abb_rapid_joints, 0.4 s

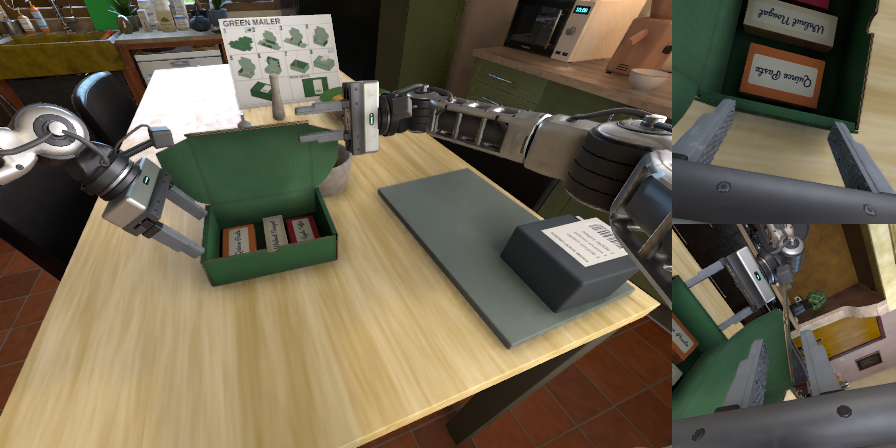R joints 83 37 -89 60 -1 68 9, 566 -89 210, -1 100 0, 26 0 97, 31. L joints 84 41 -85 84 -71 70 -50, 514 114 73, 1 -51 -86, -100 -2 0, 85. Torso joints 443. Base. Head -15 42. Camera 120 -22 398, 72 -19 -67, -26 -97 0
T_ROB_R: MoveAbsJ [82.8,37.4,-89.1,59.7,-1.0,68.3,8.7], vmax, fine, tool0;
T_ROB_R: g_MoveTo 30.5;
T_ROB_L: MoveAbsJ [84.2,40.7,-84.7,83.7,-71.4,70.2,-50.1], vmax, fine, tool0;
T_ROB_L: g_MoveTo 85.1;
Set_torso [442.8];
Set_base [0.0,0.0,0.0];
Set_head [-15.0,42.1];

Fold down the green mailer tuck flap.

T_ROB_R: MoveAbsJ [83.0,38.3,-88.9,58.4,-1.5,70.5,8.6], vmax, fine, tool0;
T_ROB_L: MoveAbsJ [83.9,40.5,-85.3,83.6,-72.1,70.1,-50.2], vmax, fine, tool0;
T_ROB_L: g_MoveTo 85.2;
Set_base [-0.2,0.0,0.0];
